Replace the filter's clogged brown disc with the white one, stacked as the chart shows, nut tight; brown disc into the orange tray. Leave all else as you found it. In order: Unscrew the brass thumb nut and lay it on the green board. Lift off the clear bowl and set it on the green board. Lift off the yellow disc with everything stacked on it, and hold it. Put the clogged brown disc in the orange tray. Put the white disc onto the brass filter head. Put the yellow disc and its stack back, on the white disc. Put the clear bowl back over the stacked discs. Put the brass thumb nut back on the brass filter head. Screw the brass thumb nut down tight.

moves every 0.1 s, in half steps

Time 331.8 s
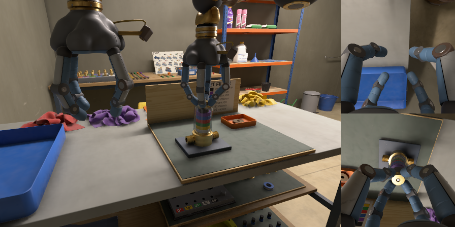C519 R530540396500600500409500541023t500479678i521499678m501522678r479500678e628444419 L466529349500600500588500452070t500545679i545500679m500455678r456500679e569468360

R500494498500594500500e498494498
R500494498500594500500
R500494498502594500500e498494498
R500494498500592500500
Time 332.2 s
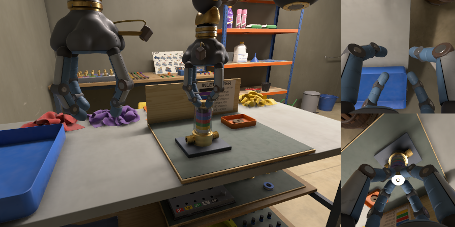C519 R530540395500600500459500591023t500479678i521499678m501522678r479500678e627442419 L466529349500600500588500452070t500545679i545500679m500455678r456500679e569469360

R500494498500578500500e496500499
R500494498500560500500
R500494498500550502500i481503489m498482490
R502494498500550502500e496498499
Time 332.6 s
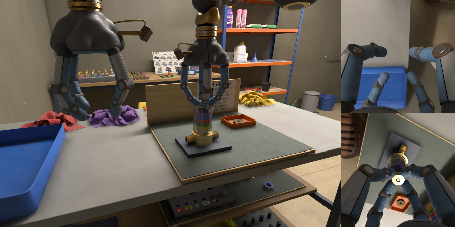C519 R530540395500600500504500600023t500479678i521499678m501522678r478500678e628442419 L466529349500600500588500452070t500545679i545500679m500455678r456500679e569469360

R502494498500550500500
R500494498500548500500
R500494498500548500500e496500499
R502494498500550500500r519498489
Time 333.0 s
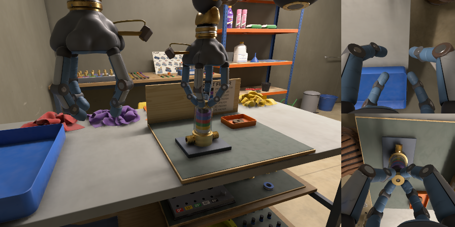C519 R529540395500600500545500589022t500480677i521498678m502522678r479501678e627441418 L466529349500600500588500452070t500545679i545500679m500455678r456500679e569469360

R502494498502550500500
R502494498502546500500t500511494i483504490m496483490r518495489e493494497
R502494498500530500500
hold
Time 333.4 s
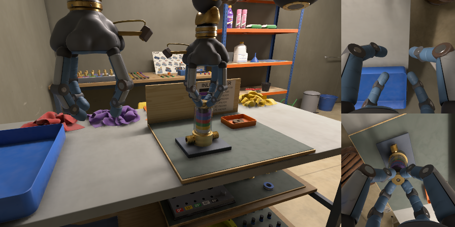C519 R529540396500600500570500571022t500480677i520499678m502521678r479502678e627440418 L466529349500600500588500452070t500545679i545500679m500455678r456500679e570469360

hold
hold
Ri483505490m495483491r518494490
hold
R502492498
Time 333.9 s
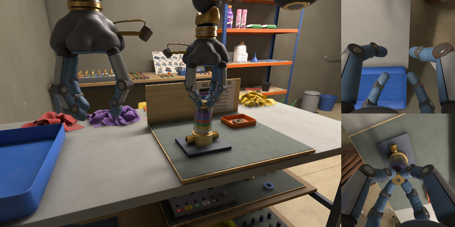C519 R530540396500600500571500570021t500480677i520499677m501521678r479501678e627440418 L466529349500600500588500452070t500545679i545500679m500455678r456500679e569469360

hold
R502498498
hold
R502498498
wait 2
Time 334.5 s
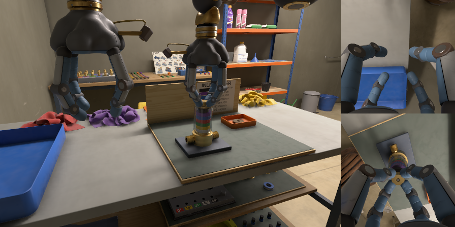C519 R530540396500600500571500570021t500480677i520499677m501521678r479500677e627440418 L466529349500600500588500452070t500545679i545500679m500455678r456500679e570469360

R502498498500514500500
R502498498500528500500
R502498498500532500500
R502498498500530500500i483505490m495484491r518495490e496500499
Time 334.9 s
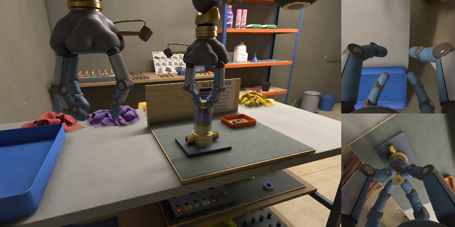C519 R530540396500600500583500556021t500480677i520499677m501521678r479500677e627440418 L466529349500600500588500452070t500545679i545500679m500455678r456500679e569469360

R502498498500518500500
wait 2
R502498498500502500500
hold
R502498498502498500500t500506498i491503496m497492496r509497496
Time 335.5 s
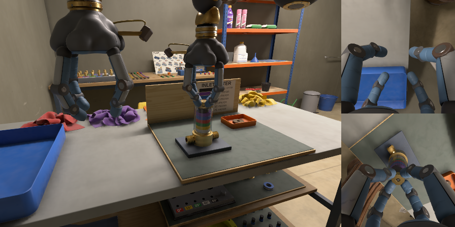C519 R530540396500600500586500551021t500480677i520499677m501521678r480500677e627439418 L466529349500600500588500452070t500545679i545500679m500455678r456500679e569469360

R502498498502494500500t500499500i499500500m500499500r501500500
R502498498500480500500i501500500m500501500r499500500
R502498498500462500500t500499499i501500499m500501499r499500499
R502500498500442500500t500499499i502500499m500502499r498500499e500504500
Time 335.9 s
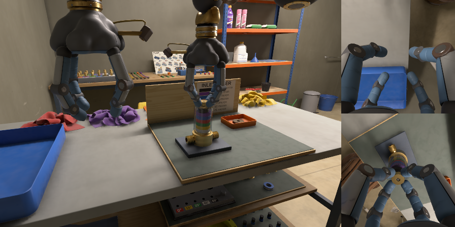C519 R530540396500600500576500565025t500477678i523499678m501522678r478500678e627440418 L466529349500600500588500452070t500545679i545500679m500455678r456500679e569469360

R500500498500422500500t500498500m500503500r497500500
R500498498500410500500t500497500i503499500m500504500r496500500e498512500
R502498498500408500500i502500500
R502496498500412500500t500498500i503501500e498510500
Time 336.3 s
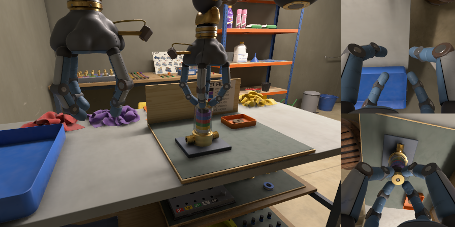C519 R530540396500600500521500598032t500474678i525499678m501526678r474500678e627441419 L466529349500600500588500452070t500545679i545500679m500455678r456500679e569469360

R502498498500444500500t500498501i502501501m500502501r498500501
R500500498500480500500t500498501i502501501m499502501
R499500496i502500501
hold
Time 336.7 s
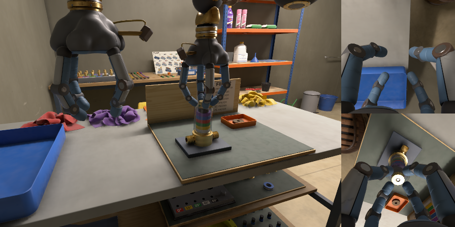C519 R530540396500600500495500600036t500472679i528500678m500528678r472500678e627442419 L466529349500600500588500452070t500545679i545500679m500455678r456500679e569469360

R502498498t500499500r499500500
Ri501500500
R502500498
R502502498
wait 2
R502500498500506500500t500505500i496500500m500496500r504500500
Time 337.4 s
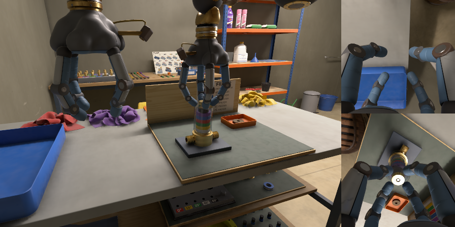C519 R530540395500600500496500600037t500471679i529500678m500528678r472500678e627442419 L466529349500600500588500452070t500545679i545500679m500455678r456500679e569469360

R500498498500514500500t500510500i490500500m500490500r509500500
R500498498500526500500t500512500i489500500m500489500r511500500
R502498498500536500500t500502498i499500499m500498499r502500499e498496498
R502500500500540500500t500507494i494501494m500493494r507500494
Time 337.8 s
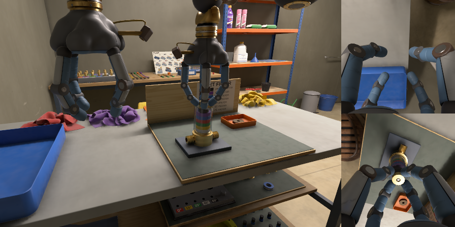C519 R530540395500600500514500599028t500475681i522499680m502523680r478500679e627441418 L466529349500600500588500452070t500545679i545500679m500455678r456500679e569469360

R500500500500540500500t500513491i486501490m498485490r513500491
R500498500500540502500t500515492i484501491m498483490r515500491
R500496500502542502500t500515492r513499493
R500496502502542500500i486502493r513497493e493492497
